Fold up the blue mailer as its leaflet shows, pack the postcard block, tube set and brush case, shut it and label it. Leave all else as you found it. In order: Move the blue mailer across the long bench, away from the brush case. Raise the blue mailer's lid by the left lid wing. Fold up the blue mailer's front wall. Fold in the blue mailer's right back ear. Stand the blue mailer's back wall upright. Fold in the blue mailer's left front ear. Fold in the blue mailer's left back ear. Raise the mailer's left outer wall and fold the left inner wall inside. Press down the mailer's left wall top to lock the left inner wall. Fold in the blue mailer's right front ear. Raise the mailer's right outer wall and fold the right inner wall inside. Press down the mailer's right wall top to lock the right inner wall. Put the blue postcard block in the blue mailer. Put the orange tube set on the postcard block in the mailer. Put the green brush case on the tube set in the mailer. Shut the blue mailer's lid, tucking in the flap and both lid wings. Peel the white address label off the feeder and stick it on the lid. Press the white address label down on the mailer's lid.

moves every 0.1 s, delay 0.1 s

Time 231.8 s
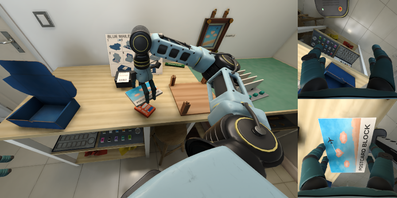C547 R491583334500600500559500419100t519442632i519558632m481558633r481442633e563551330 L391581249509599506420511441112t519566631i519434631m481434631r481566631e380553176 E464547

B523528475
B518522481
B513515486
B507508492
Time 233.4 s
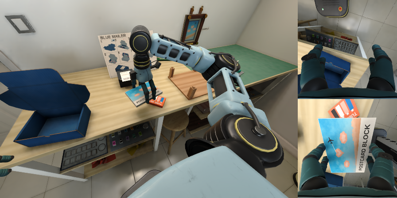C547 R491583334499600500559500420100t519442632i519558632m481558633r481442633e563551331 L391580249508599506420510441112t519566631i519434631m481434631r481566631e382553175 E464547

B509571453
B509571453
B509570454
B509568455
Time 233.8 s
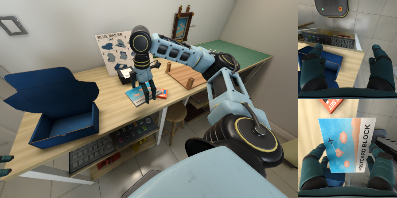C547 R491583334500600500559500420100t519442632i519558632m481558633r481442633e564551331 L391580249508599506420510441112t519566631i519434631m481434631r481566631e382553175 E464547

B509566456
B508563458
B507558461
B506552465
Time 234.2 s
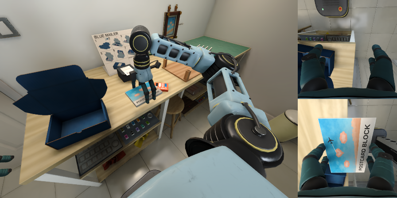C547 R491583334500600500559500420100t519442632i519558632m481558633r481442633e564551331 L391581249509599506420511441112t519566631i519434631m481434631r481566631e383553175 E464547

B506546469
B505540474
B503532479
B502524484
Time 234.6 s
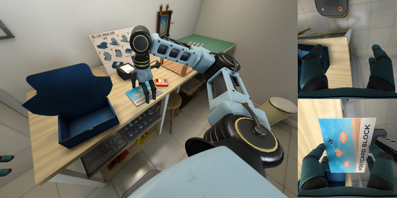C547 R491583334500600500559500420100t519442632i519558632m481558633r481442633e564551331 L391581249509599506420511441112t519566631i519434631m481434631r481566631e383553175 E464547

B501516490
B501508495
hold
hold
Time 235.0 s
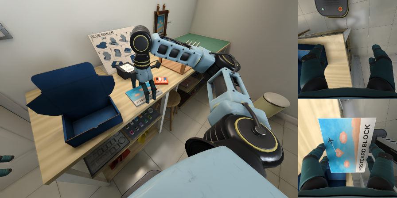C547 R491583334500600500559500419100t519442632i519558632m481558633r481442633e565551331 L392581249509599506420511441112t519566631i519434631m481434631r481566631e383553175 E464547

hold
hold
hold
R484500490
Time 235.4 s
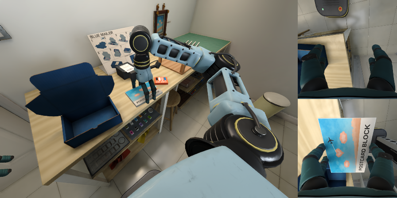C547 R491583334500600500559500419100t519442632i519558632m481558633r481442633e564551331 L391580249508599506420510441112t519566631i519434631m481434631r481566631e382553174 E464547

R469501482t500515503r500523503
R456502475e456492509
R451502472500501500500e454488507
R450502471e451487504
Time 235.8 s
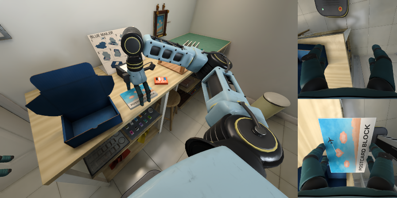C547 R483583330500600500559500419100t519442632i519558632m481558633r481442633e556551333 L391580249508599506420510441112t519566631i519434631m481434631r481566631e382553174 E464547

R450502471e448490501
R451502472
R450502473
R450502474500501501500
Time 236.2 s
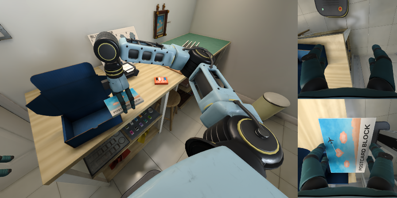C547 R469584322501600500559499419100t519442633i519558632m481558633r481442633e539547334 L391580249508599506420510441112t519566631i519434631m481434631r481566631e383553175 E464547

R449503477
R448503484
R447503492
R447504499
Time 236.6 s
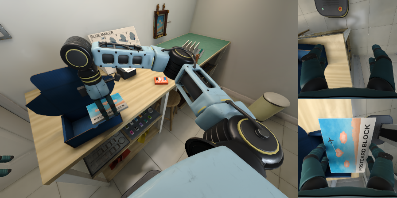C547 R450585313501600500558499419100t519442633i519558632m481558633r481442633e522546330 L391580249508599506420510441112t519566631i519434631m481434631r481566631e383553175 E464547

R450507504e456498478
R460518505e467503482
R471529504
R484542503
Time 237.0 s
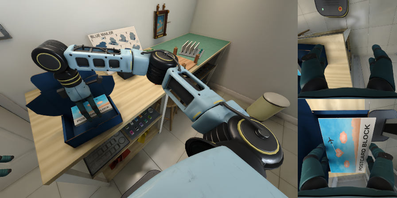C547 R433588313501600499558499419100t519442633i519558632m481558633r481442633e508546324 L392581249508599506420510441112t519566631i519434631m481434631r481566631e383553175 E464547

R493550502
R499555501
R501554500
R501541500
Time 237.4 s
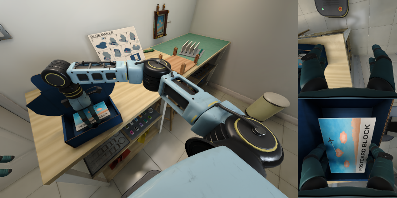C547 R429603314500600500558499418100t519442633i519558632m481558633r481442633e505553322 L392581249508599506420510441112t519566631i519434631m481434631r481566631e383553175 E464547

R502526500
R502515500
R502509500
R501506500
